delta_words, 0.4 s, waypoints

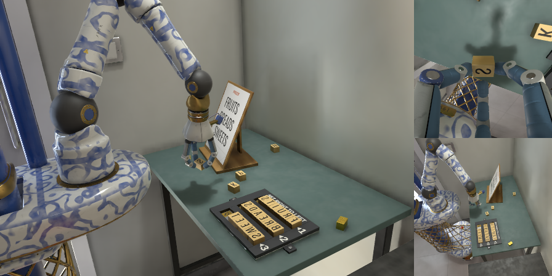R -62 431 903, -10 99 13, 26 15 -95, 28, tips 0 -24 147, 21 13 147, -14 8 144. Base. Camera 523, -3 36 93, 100 8 0

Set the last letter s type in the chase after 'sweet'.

R right 28 down 5 near 56 tipnear 5 cw 37 tipleft 6 close 15t500506498i495493497m500500500 B500500500
